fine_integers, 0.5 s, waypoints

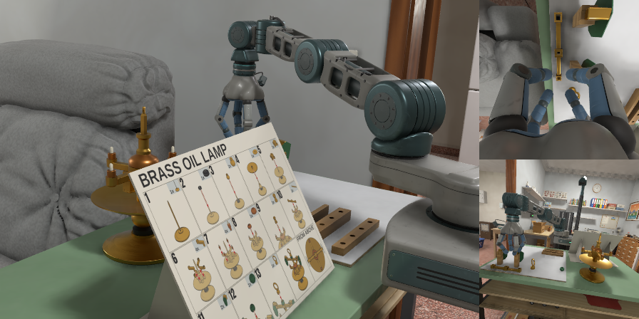R 714 -262 136, 0 0 -100, -72 70 0, 43, tips 0 -31 157, 30 0 157, 0 31 157, -31 0 158. Base. Camera -136 1074 498, 52 -81 -26, -84 -55 4
71362,-26241,13563,12235,-28928,-10,4253,0,-3082,15696,3046,0,15736,0,3072,15748,-3060,0,15785,0,0,0

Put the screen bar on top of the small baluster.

71362,-26241,10563,12225,-28943,12,2255,0,-2391,15524,2021,0,15385,0,2046,15397,-1932,0,15386,2,1,1
